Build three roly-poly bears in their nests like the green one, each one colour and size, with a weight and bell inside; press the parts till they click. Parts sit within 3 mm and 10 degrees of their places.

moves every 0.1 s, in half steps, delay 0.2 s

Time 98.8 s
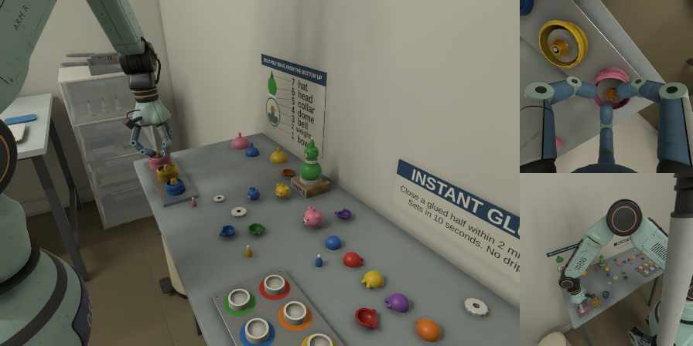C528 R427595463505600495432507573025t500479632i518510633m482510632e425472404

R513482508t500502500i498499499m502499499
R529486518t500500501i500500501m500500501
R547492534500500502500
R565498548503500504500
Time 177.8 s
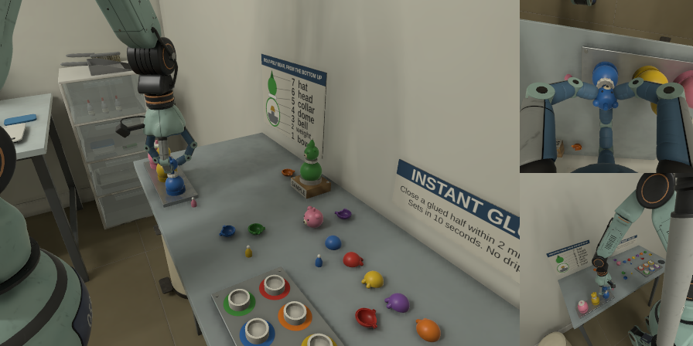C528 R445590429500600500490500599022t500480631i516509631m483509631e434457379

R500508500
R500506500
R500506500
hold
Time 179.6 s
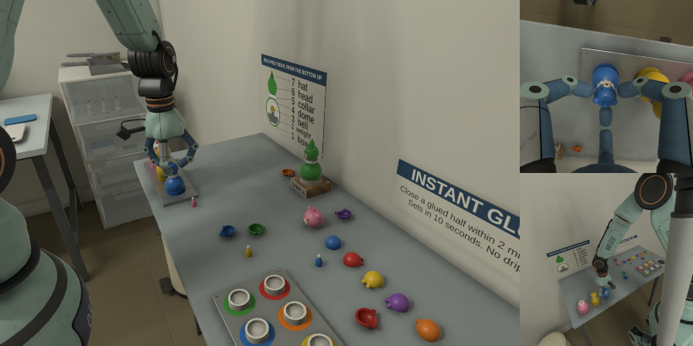C528 R446589429500600500490499599037t500472632i523513632m477513632e434457379

R510468497500502500500
R523476491498506500500
R542484482500510500500m499501500
R561492473500514500500
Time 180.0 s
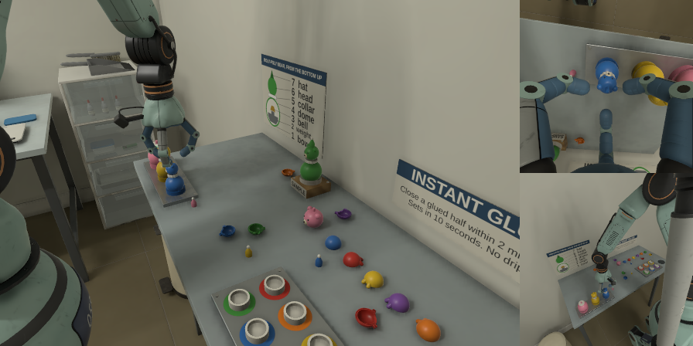C528 R448583428500600500492500600046t500469632i527515633m473515632e432454374

R576500467500520500500
R586506464500522498500
R590510461498522498500
R590514461498522500500
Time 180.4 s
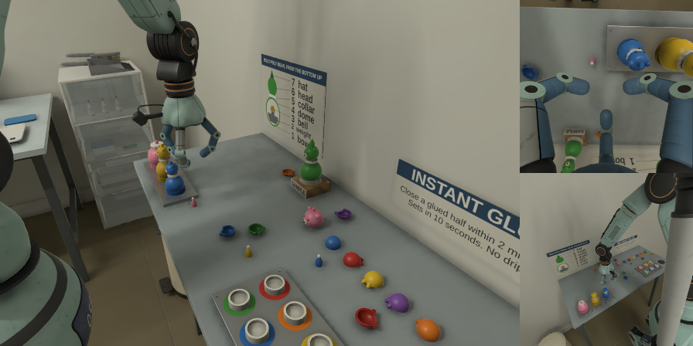C528 R466583420500600500508500600047t500469632i527515633m472516632e437454371

R590518463500524498500
R592520463500524498500
R590520461500522498500
R592520461500522498500
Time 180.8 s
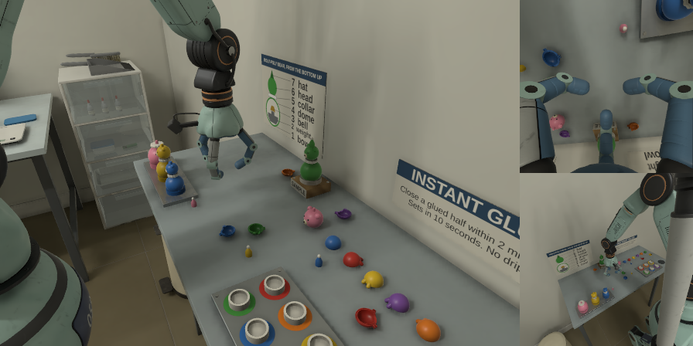C528 R484586413499600500523500597047t500469632i527515633m472516632e446458371

R590520461500522498500
R590520461498524498500
R590520461498524498500
R588520462500522498500
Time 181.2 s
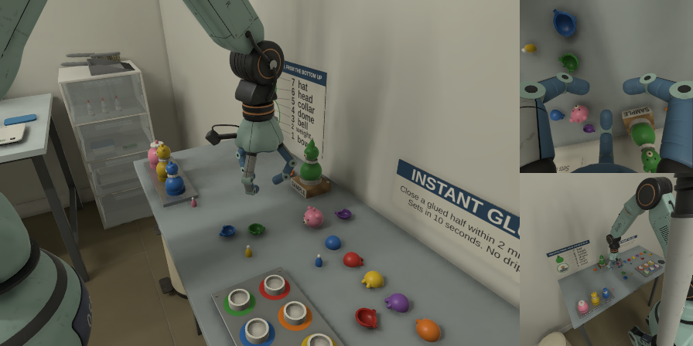C528 R504591405499600500540500592047t500469632i527515633m472516632e457464370

R580518467500520498500
R569516470500516498500
R548512479500512498500
R529506488500508498500
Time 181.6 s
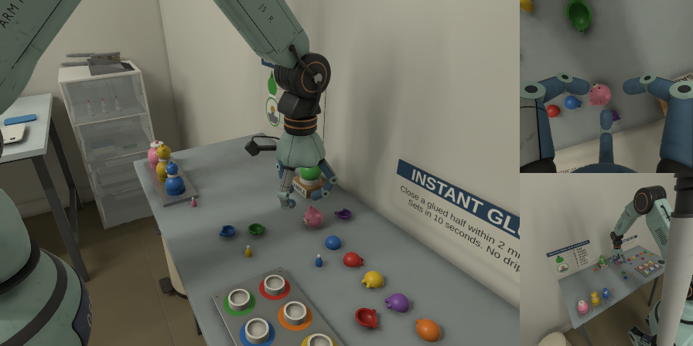C528 R522595397500600500553500585047t500469632i527515633m472516632e467471369

R514502496
hold
hold
hold
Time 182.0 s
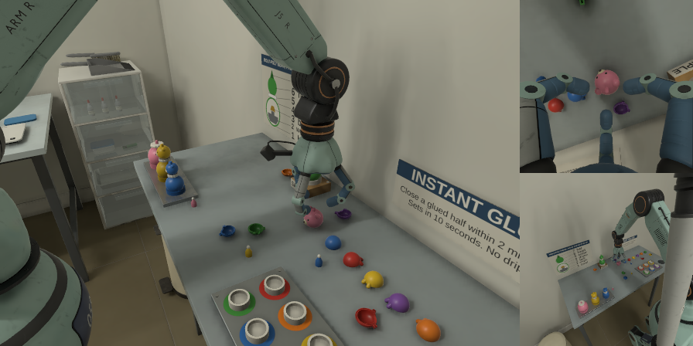C528 R526596396500600500556500583047t500469632i527515633m472516632e469473368

R500508500
R500520502
R500532502
R500538502
R500534500
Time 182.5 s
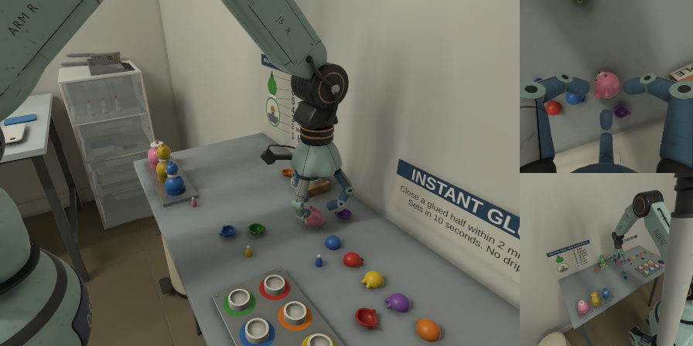C528 R526600396500600500556500583047t500469632i527515633m472516632e471475369

R500526500
R500514500
hold
R500500500
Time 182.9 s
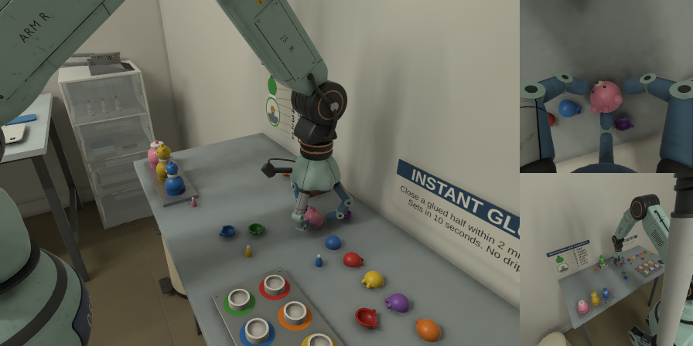C528 R526606396500600500556500583047t500469632i527515633m472516632e473478370

Rt500504500i496498500m504498500
hold
Ri496498500m504498500
Rt500506500i496498500m504498500
Ri496498500m504498500
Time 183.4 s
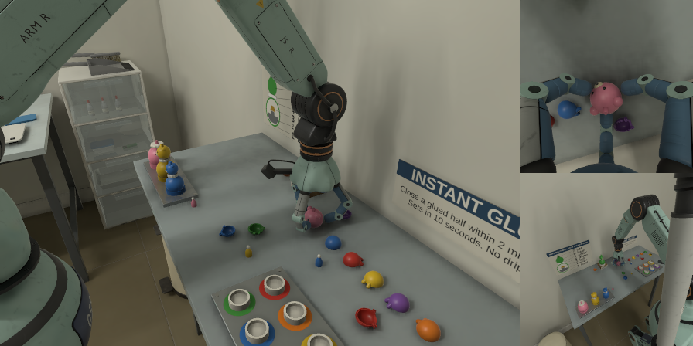C528 R526606396500600500556500583039t500472632i524514633m476514632e473478370

Rt500499500i496498500m501499500
Rt500502498i494496497m506496497
Rt500507496i489493493m512493493
Rt500511495i487493491m514492491
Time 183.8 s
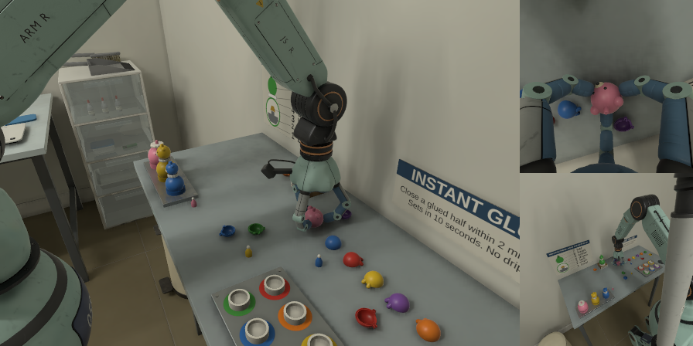C528 R526605396500600500556500583035t500474632i521512633m477513633e473478370

Rt500508496i490495494m511495494
hold
Ri490494494
Rm511494494
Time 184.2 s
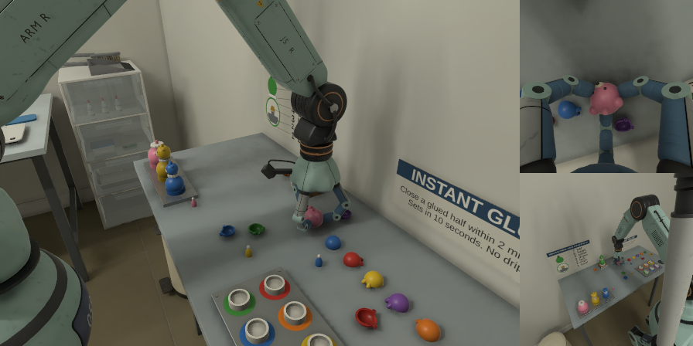C528 R526606396500600500556500583033t500475632i521512632m479512632e473478370

Rt500508496i489493493
R500492500m512493493
R500484500
R498474502
R493464505t500509496i488493493m513493493
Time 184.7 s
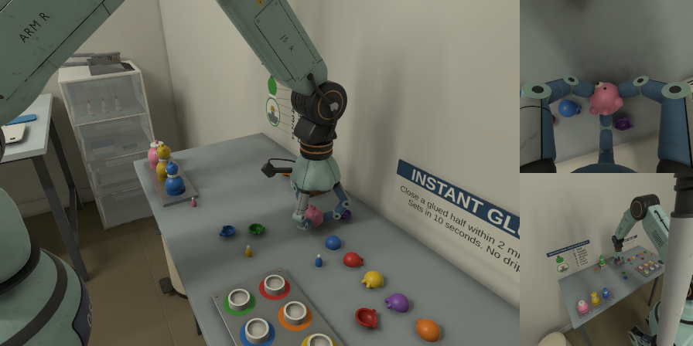C528 R526604396500600500556500583033t500475632i521512632m479512632e472477370

R476458515t500509495m513493492
R457458528i488492492
R440462545500498500500t500510495m514493492
R425468555500496502500i487492492
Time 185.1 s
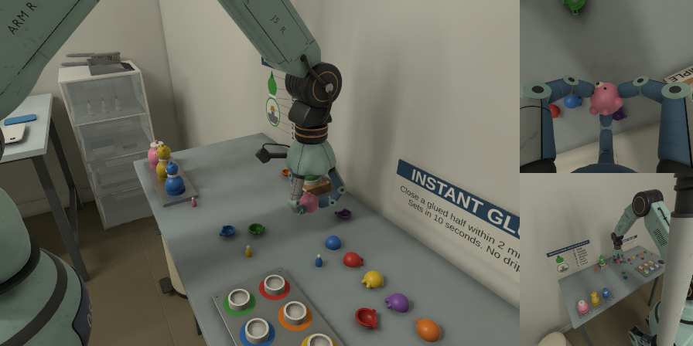C528 R519594400501600500556500583032t500475632i521512632m479512632e466471370

R413474560500496502500
R409476561t500510494i486491491m514492491
R410476563500496500500
R410478563
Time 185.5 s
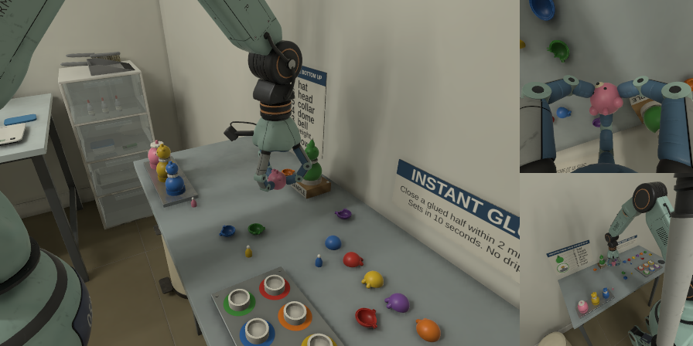C528 R503589412500600500554500584032t500475632i521512632m479512632e455464373

R412478563500496502500
R412478563
R412478563500498502500
R410476563500496502500
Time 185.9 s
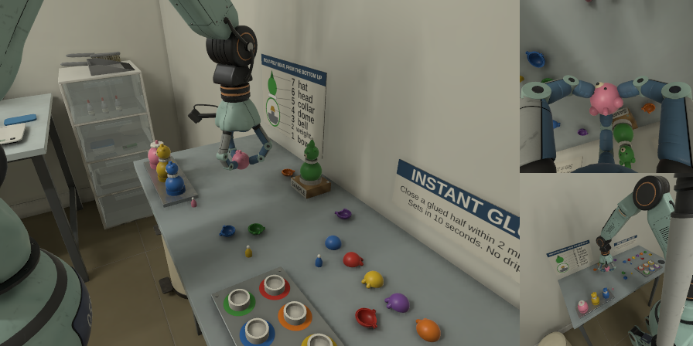C528 R483584426501600500552500586032t500476631i521512632m479512631e446460376

R410476563
R410480563500496500500
R412484563
R410486563502496502500
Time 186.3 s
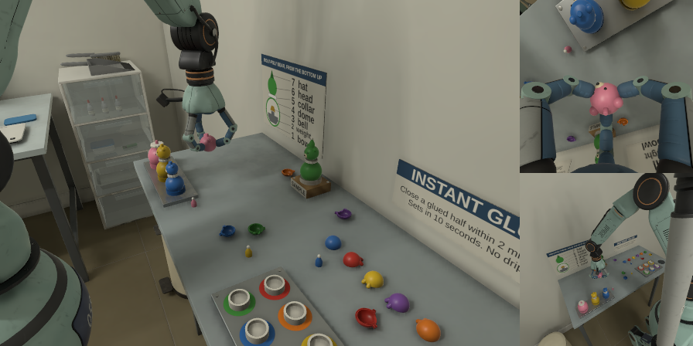C528 R463579439501600499549500587032t500476631i521512632m479512631e437459379

R412492565
R412498563500496502500
R414502562
R419508558
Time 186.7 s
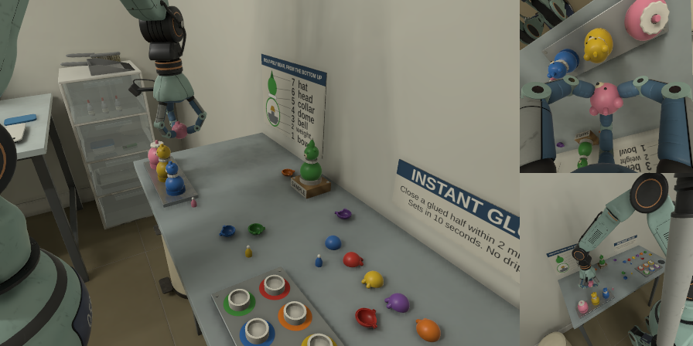C528 R442577453500600499547500588032t500476631i521512632m479512631e431460386

R434516546502498502500
R452520535
R472518520
R487516510500498500500
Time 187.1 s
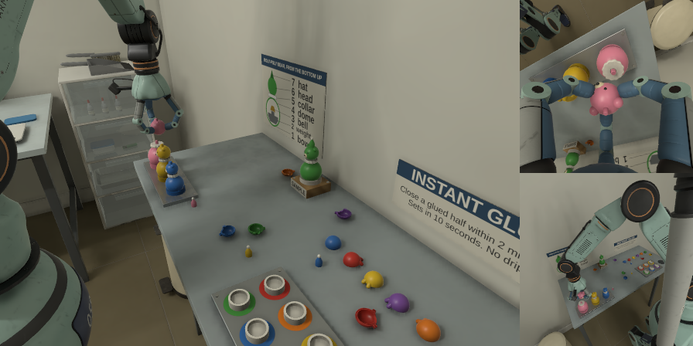C528 R427580464500600500546500589032t500476631i521512632m479512631e426464394

hold
hold
hold
hold
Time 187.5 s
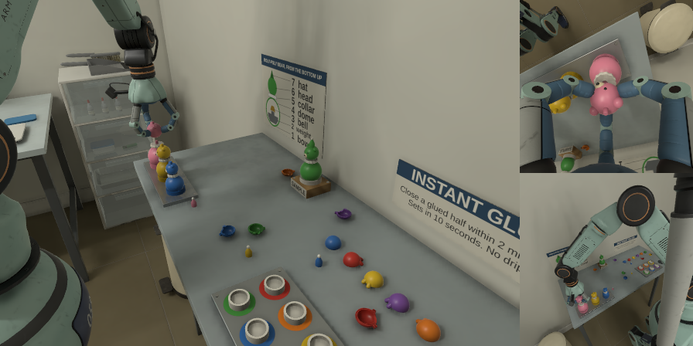C528 R426582465500600500545500589032t500476631i521512632m479512631e425466396

hold
R500504498
R500506498
R502508500
R502508500500498500500
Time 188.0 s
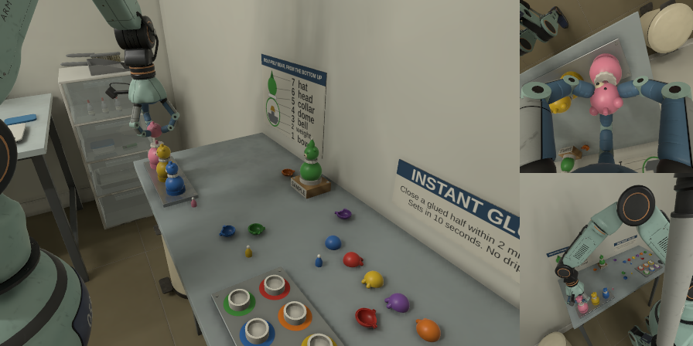C528 R426582464500600500545500589032t500476631i521512632m479512631e425466396

R500506500
R500506500
R500508500
R500508500
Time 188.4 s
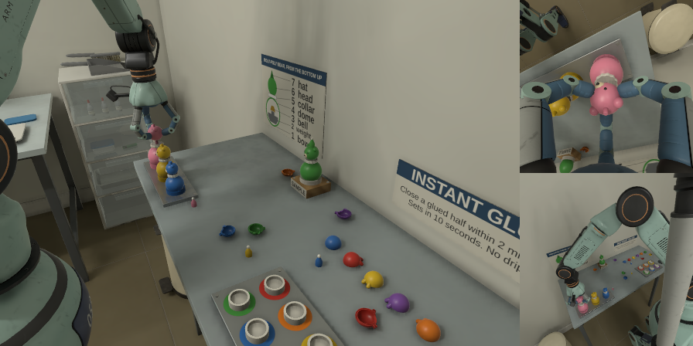C528 R426584464500600500544500590032t500476631i521512632m479512631e425467397

R500508500
R500508500
R500508500
R500506500
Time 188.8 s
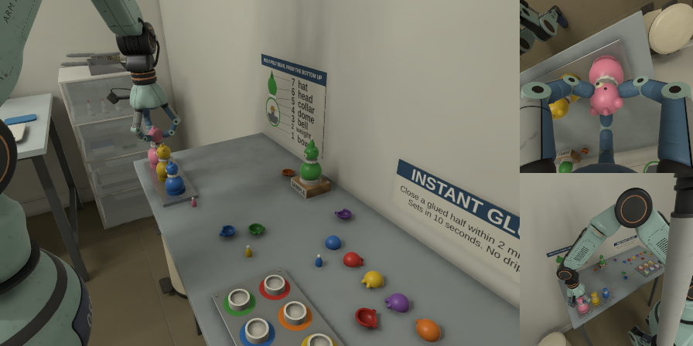C528 R426586464500600500544500590032t500476631i521512632m479512631e425467398

R500506500
hold
R500508500
hold
R500508500
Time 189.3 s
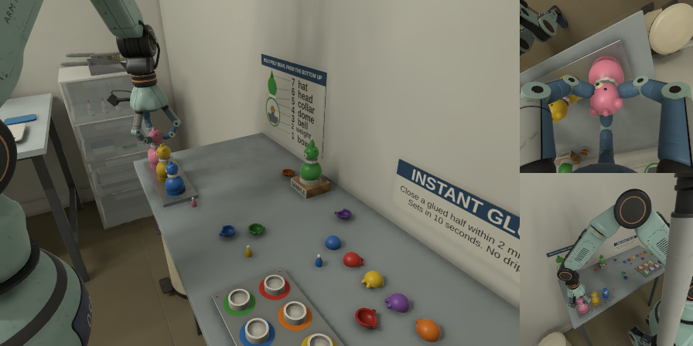C528 R426587464500600500544500590032t500476631i520512631m479512631e425468398

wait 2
R500502500t500505498i493495496m507496496
R500500500t500501500i499500500m501500500
R500500500t500498500i501501500m499501500
R500498500t500496500i503502500m497502500
Rt500494501i505503500m496502500
R500496500t500495501i506503501m495503501
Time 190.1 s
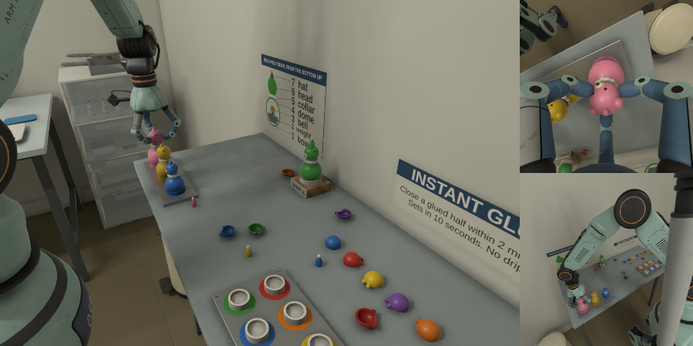C528 R426587464500600500544500590038t500472631i523513631m476513631e425468398

R500490500i504502501m497502501
R500482500t500499501
R500470500
R500462500t500506500i495497500m505497500
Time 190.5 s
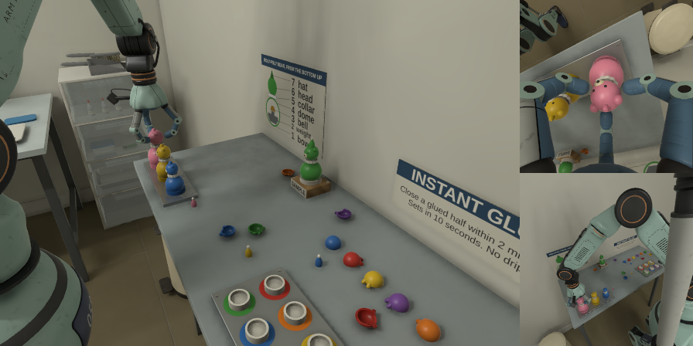C528 R426584464500600500544500590047t500468632i527516632m473516632e425467397

R502462498t500503500i497499500m503499500
R505468493500502500500t500503498i495498498m504498498
R518476483500504500500t500505500i496498500m503498500
R532488467500506500500m503498501
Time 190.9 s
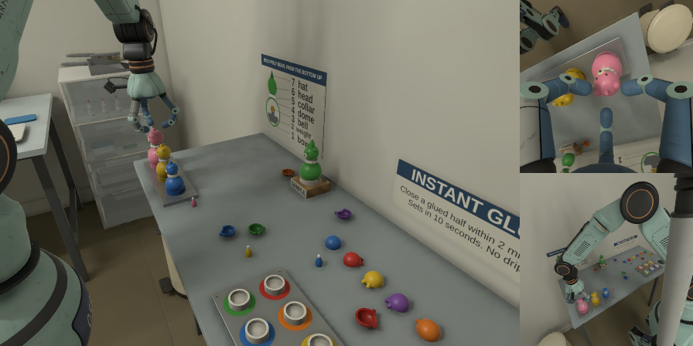C528 R427576463500600500545500589039t500472632i523514631m477514631e425463393

R548496451500508500500t500504501i497498501m503498501
R562502439500510500500t500503501i496498501m504498501
R569506432500512500500t500503500i497498500m504498500
R571510430498512500500t500501499i497498499m503498499
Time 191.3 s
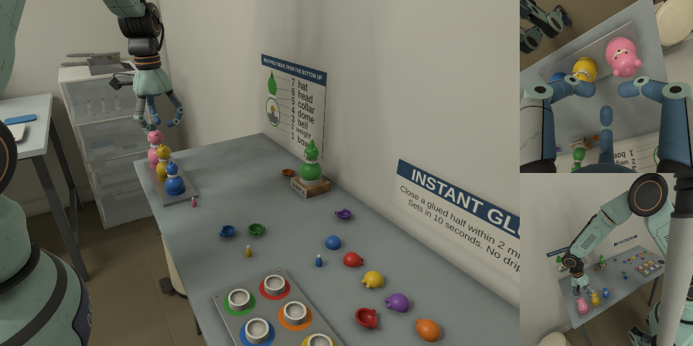C528 R437575454500600501550500587030t500477633i520512633m480512633e428459385

R571514430498514500500t500506496i491494494m509495494
R569518430500514500500t500501500i498498499m503498499
R569518428500512498500t500504498i495497497m506497497
R571518428498512498500t500498502i504503503m496502503
